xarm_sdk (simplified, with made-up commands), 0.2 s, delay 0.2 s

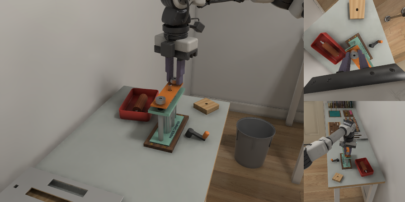R 742 120 145, 0 0 -100, -99 17 0, 23. Base. Camera 449 726 451, 46 -74 -49, -86 -51 -2
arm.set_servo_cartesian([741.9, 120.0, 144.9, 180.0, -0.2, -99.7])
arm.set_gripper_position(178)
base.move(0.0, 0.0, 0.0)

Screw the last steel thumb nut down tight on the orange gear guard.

arm.set_servo_cartesian([742.1, 118.4, 148.0, 180.0, -0.2, -99.7])
arm.set_gripper_position(294)
base.move(0.0, -0.1, 0.0)
